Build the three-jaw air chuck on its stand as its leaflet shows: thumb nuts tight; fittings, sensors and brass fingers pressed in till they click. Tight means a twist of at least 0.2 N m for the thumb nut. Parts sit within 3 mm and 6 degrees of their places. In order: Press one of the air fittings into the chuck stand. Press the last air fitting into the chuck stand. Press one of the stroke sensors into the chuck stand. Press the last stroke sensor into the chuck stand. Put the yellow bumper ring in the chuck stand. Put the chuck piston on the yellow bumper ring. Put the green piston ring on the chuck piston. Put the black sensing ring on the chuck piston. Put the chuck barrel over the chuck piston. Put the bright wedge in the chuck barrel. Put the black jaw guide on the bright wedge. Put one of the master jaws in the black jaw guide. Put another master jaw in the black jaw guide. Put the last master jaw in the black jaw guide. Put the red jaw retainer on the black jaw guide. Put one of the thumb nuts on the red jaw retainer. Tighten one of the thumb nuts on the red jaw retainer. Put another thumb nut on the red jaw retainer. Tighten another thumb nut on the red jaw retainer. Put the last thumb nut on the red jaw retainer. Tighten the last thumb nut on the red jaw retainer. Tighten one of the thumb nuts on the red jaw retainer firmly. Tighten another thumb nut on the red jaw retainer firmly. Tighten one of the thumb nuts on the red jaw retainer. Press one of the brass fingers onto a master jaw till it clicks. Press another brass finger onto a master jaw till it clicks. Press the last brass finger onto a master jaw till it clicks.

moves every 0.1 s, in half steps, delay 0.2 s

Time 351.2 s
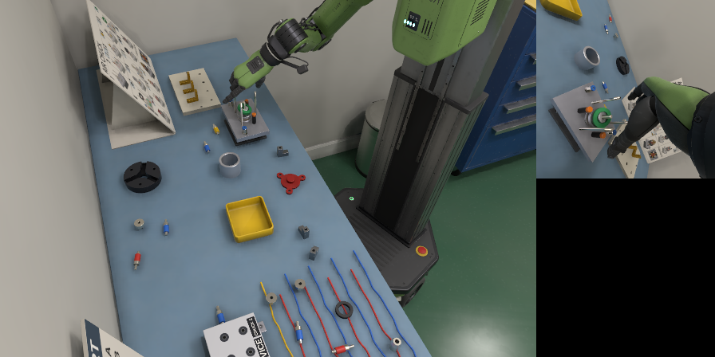C549 R478694501470587538422500438071t516488623i515604624m507543574r490540566e534683560

R500448500e496456496
R500444500e494454496
R500448500e496454498
R500454502e500454500
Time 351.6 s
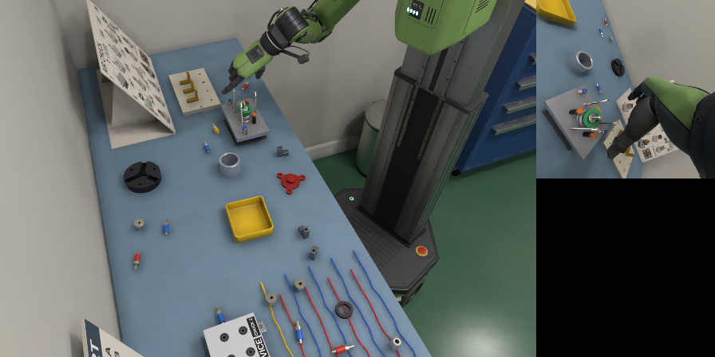C549 R478684501470587538422500438071t515488623i515604624m507543574r490540566e533674559

R500466502e504454506
R500482502e506470506
hold
hold
